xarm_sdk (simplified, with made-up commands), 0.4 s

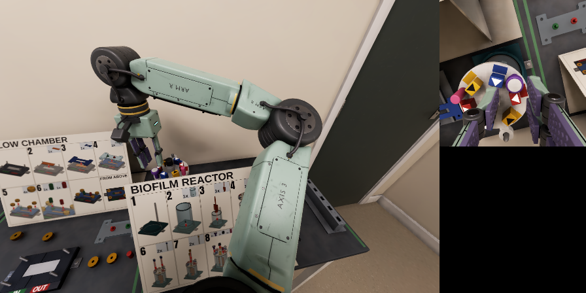R 576 198 248, -2 0 -100, 11 99 -1, 31. Base. Camera 243 0 543, 80 0 -60, 0 -100 0
arm.set_servo_cartesian([576.3, 198.0, 248.2, -179.6, -1.2, 173.6])
arm.set_gripper_position(219)
base.move(0.0, 0.0, 0.0)

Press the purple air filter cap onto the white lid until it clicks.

arm.set_servo_cartesian([578.9, 171.9, 310.4, -179.9, -0.2, 173.5])
arm.set_gripper_position(496)
base.move(-0.1, -0.1, 0.0)
